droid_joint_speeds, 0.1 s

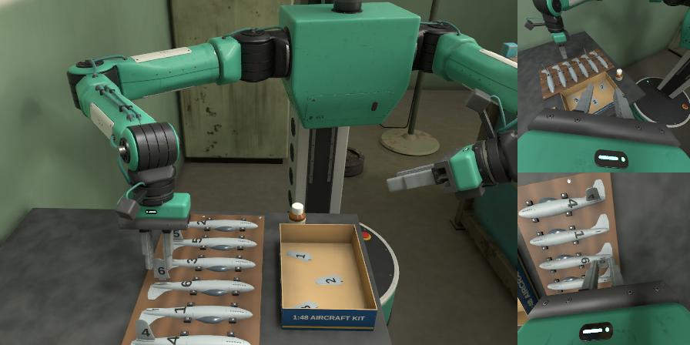R joints 86 70 -84 96 83 -85 -145, 603 -488 70, 16 -4 -99, -16 -99 2, 20. L joints 87 10 -74 56 -42 89 -92, 637 -87 217, -52 -69 -50, -70 68 -22, 39. Torso joints 491. Camera 1199 -401 589, -85 12 -51, 15 99 0

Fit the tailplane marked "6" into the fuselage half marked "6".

[-0.03, 0.01, -0.01, 0.00, -0.01, 0.04, -0.01, 0.83, 0.00, 0.00, 0.00, 0.00, 0.00, 0.00, 0.00, 0.65, 0.000]
